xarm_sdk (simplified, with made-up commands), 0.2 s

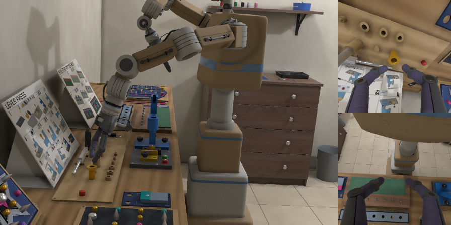R 257 -80 280, -51 -2 -86, -1 100 -1, 47, tips 0 -33 146, 0 32 146. L 497 595 81, 31 12 -94, -34 94 0, 32, tips 0 24 146, 0 -24 146. Base. Camera 301 1895 562, -3 -97 -24, -100 2 5
right.set_servo_cartesian([256.7, -80.4, 280.2, -179.1, -30.8, -179.7])
right.set_gripper_position(320)
right.move_thumb(0.0, -32.5, 146.0)
right.move_index(0.0, 31.6, 146.5)
left.set_servo_cartesian([496.6, 594.9, 80.7, 179.9, 19.5, -160.1])
left.set_gripper_position(215)
left.move_thumb(0.0, 24.5, 146.1)
left.move_index(0.0, -24.0, 146.4)
base.move(0.0, 0.0, 0.0)

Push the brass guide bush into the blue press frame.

right.set_servo_cartesian([255.9, -80.1, 280.4, -179.1, -30.8, -179.7])
right.set_gripper_position(322)
right.move_thumb(0.0, -32.7, 146.0)
right.move_index(0.0, 31.2, 146.5)
left.set_servo_cartesian([499.3, 595.9, 73.5, 179.6, 20.3, -160.0])
left.set_gripper_position(214)
left.move_thumb(0.0, 24.3, 146.0)
left.move_index(0.0, -24.1, 146.4)
base.move(0.0, -0.1, 0.0)
